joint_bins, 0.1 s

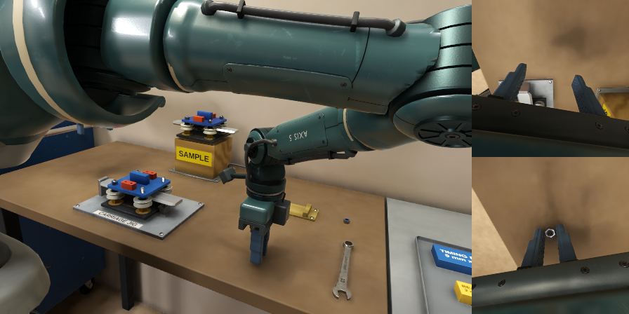R joints 74 88 -109 134 -116 66 -39, 259 -340 17, 0 0 -100, 100 0 0, 19. L joints 99 53 -102 120 -88 83 -39, 387 201 152, 0 0 -100, 97 -26 0, 70. Torso joints 415. Base. Camera -208 -482 365, 87 38 -32, 41 -91 6

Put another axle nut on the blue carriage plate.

128 128 128 127 128 128 128 0 128 128 128 128 128 128 128 163 128 128 128 128
